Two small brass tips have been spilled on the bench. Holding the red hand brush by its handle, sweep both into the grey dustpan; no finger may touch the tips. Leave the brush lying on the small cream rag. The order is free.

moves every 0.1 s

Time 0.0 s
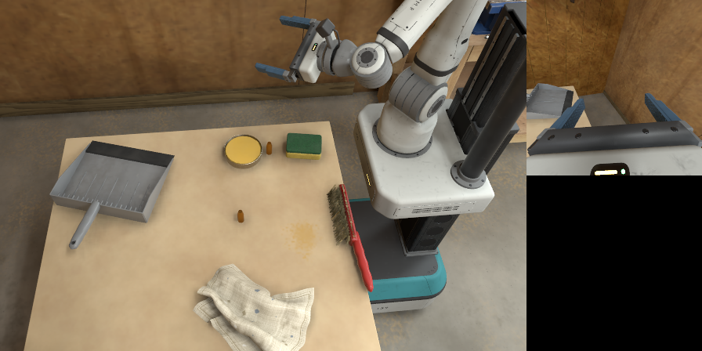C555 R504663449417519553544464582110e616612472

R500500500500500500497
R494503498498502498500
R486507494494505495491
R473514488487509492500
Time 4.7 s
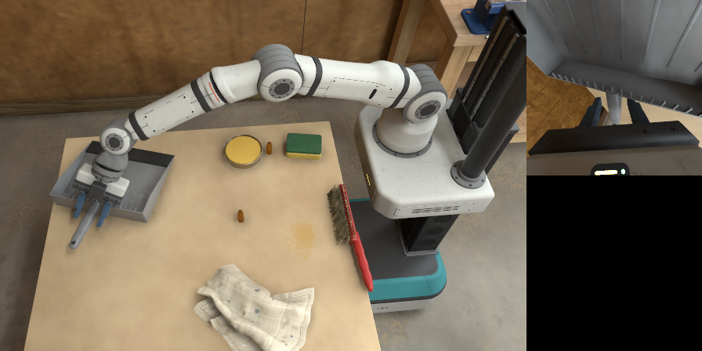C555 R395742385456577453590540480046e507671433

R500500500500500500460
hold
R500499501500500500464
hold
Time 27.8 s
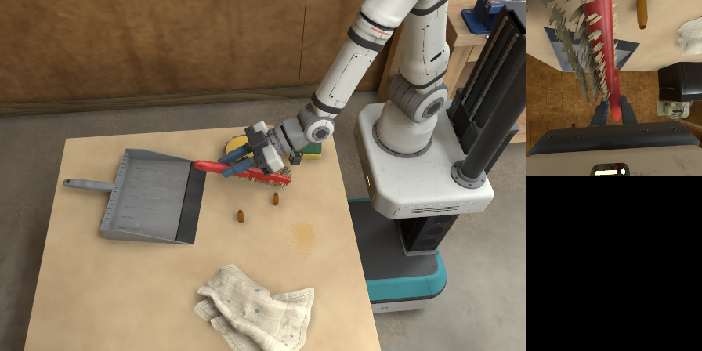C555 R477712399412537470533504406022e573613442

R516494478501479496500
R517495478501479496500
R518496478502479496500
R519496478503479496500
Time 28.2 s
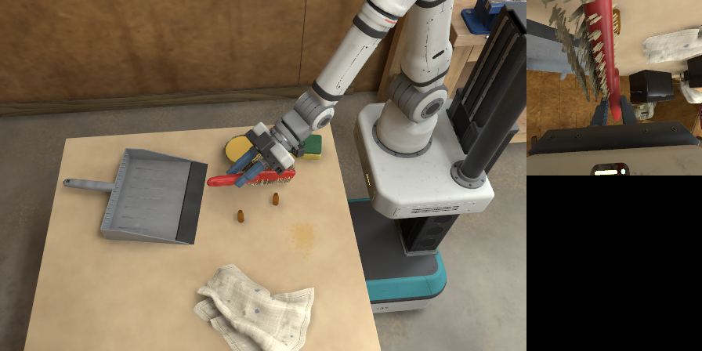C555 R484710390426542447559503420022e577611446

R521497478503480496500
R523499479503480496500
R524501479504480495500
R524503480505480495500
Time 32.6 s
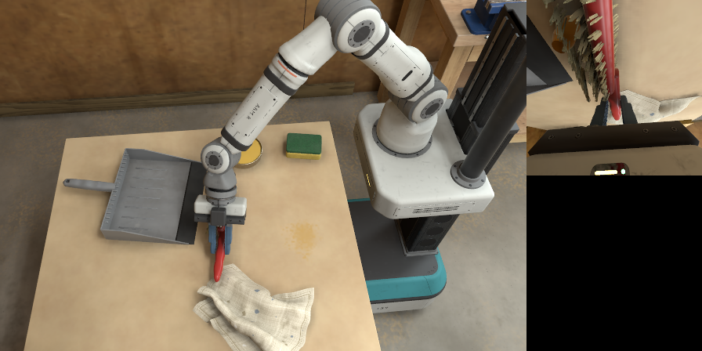C555 R474744364496582443600500493022e538633427

R486492503501499500500
R488487502502499500500
R482491502504499500500
R479498502505498500500
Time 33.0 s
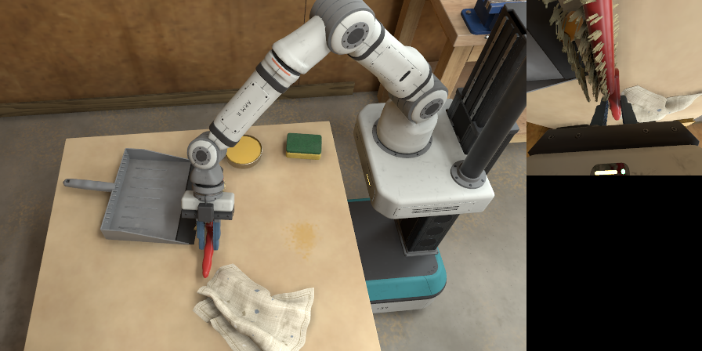C555 R468740365496584445600501494022e536635428

R498500501501500500500
R521498499497502501500
R525502499497502501500
R510510499
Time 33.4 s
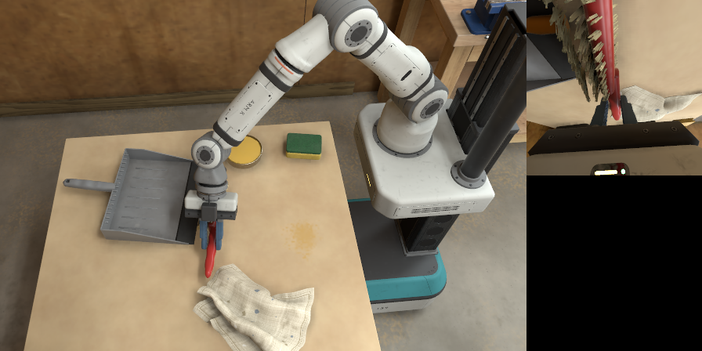C555 R471741365495583444600501493022e538633428

R489515501502499499500
R477511503505498499500
R473505503505497499500
R473502503504496500500
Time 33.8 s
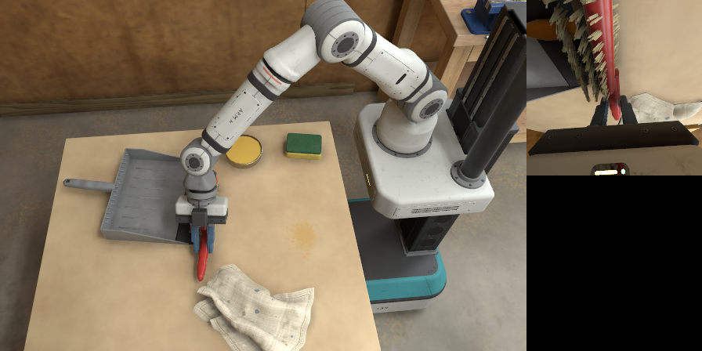C555 R465745366498585447600500496022e532639426

R475499504503495500500
R478496504501494500500
R482497504500494500500
R486498503500494501500
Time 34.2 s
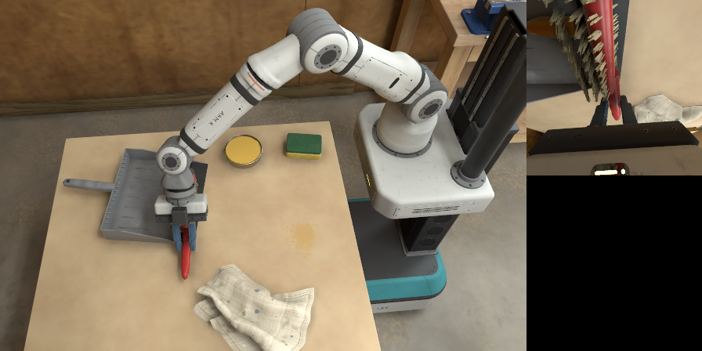C555 R454745367503586449600500504022e526645427

R492499502
R497499501501499500500
hold
hold
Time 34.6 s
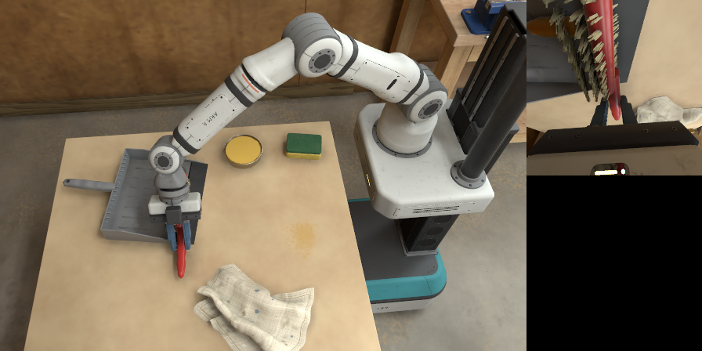C555 R452745368504586449600500508022e524647427

hold
R508491500
R515481498501499500500
R520467491501498500500
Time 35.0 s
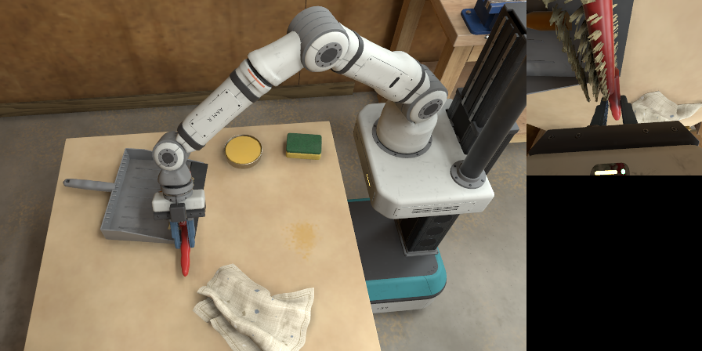C555 R456740367504586449600500508022e527644427

R522461482501495500500
R530471472501491500500
R538485465501489500500
R543495461500488500500
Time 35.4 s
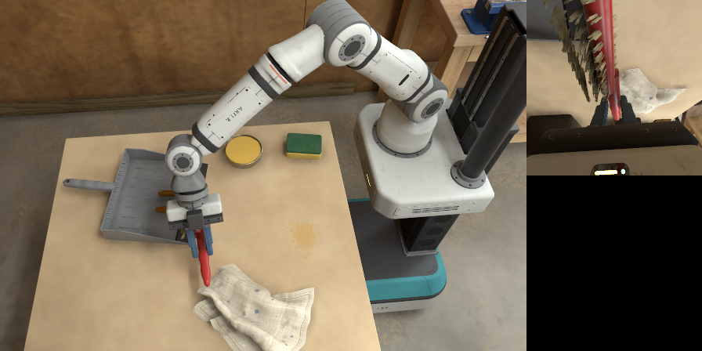C555 R469730354510586450598500521022e535638423

R543497460500487500500
R543499461500487500500
R542500460501487500500
R542499461501487500500
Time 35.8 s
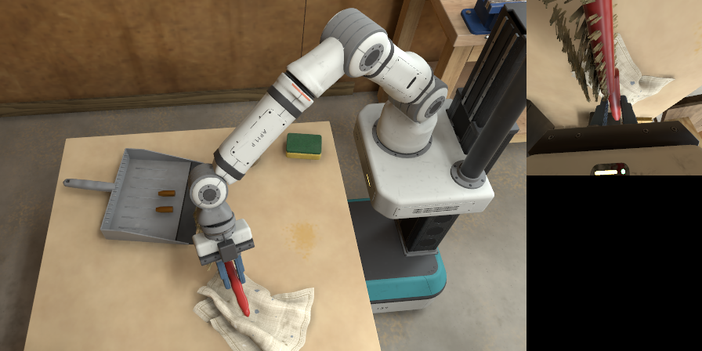C555 R487730337519586453592500539022e541637415

R542499461500487500500
R543500462500487500500
R541502463500488500500
R534511468500490500500
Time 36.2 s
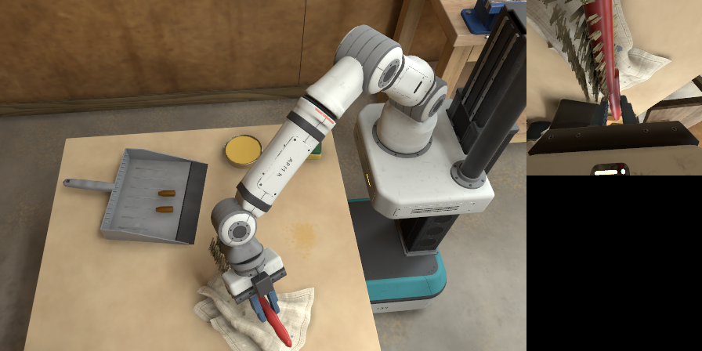C555 R505731321528586457584500555022e547638406

R526521476500492500500
R515529487500495500500
R505530496
R500527501
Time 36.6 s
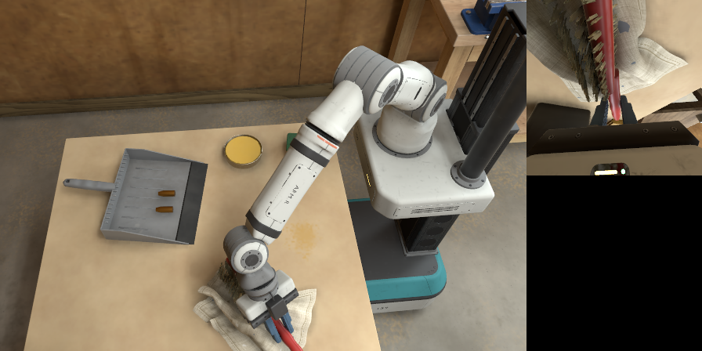C555 R510743316531586459580500560022e546644399

R499521501
R500511501
hold
hold
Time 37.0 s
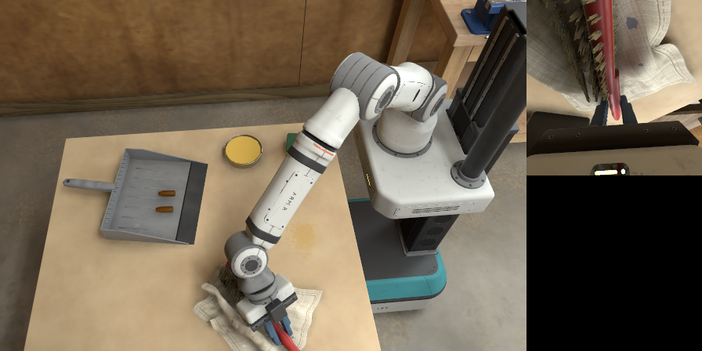C555 R510747317530586459580500560022e545646398

R500500500
hold
hold
hold
R500500500500500500520
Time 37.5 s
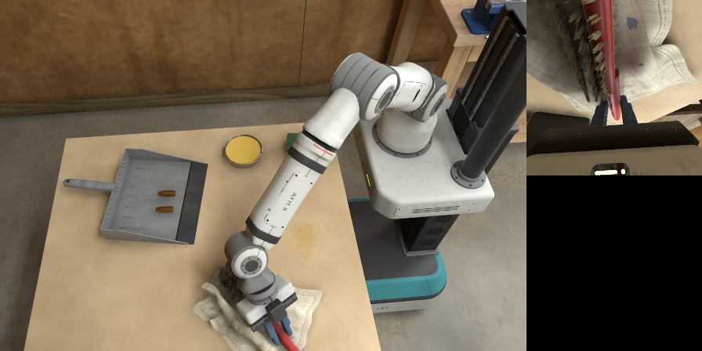C555 R510747316530586459580500560022e545646398

hold
hold
hold
hold
hold
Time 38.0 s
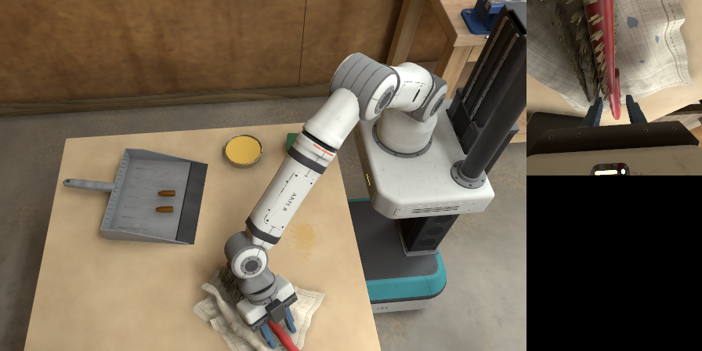C555 R510747316530586459580500560042e545647398

R500495501500500500503
R499486502
R498475503499501500507
R496466504499502500500
